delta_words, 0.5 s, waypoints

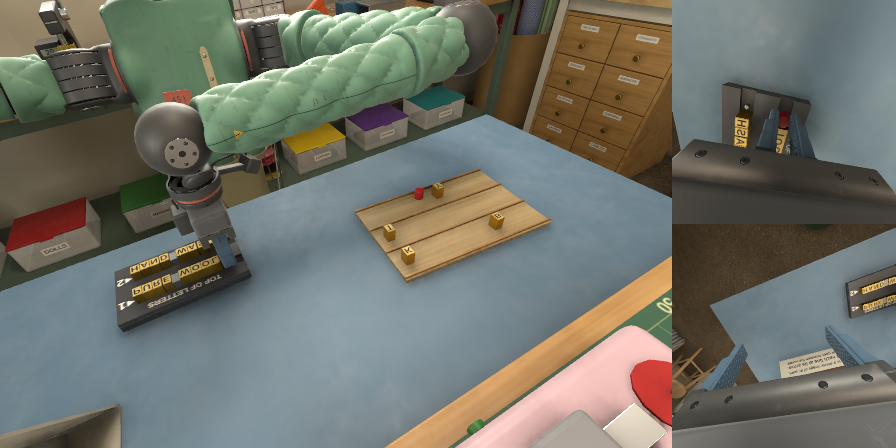R -591 168 295, 0 100 0, 93 0 36, 110. L -213 402 395, 1 100 1, 47 1 -88, 16. Camera 442, -6 66 75, 100 8 0

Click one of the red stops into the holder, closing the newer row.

R right 0 L down 3 tipaway 0 close 7
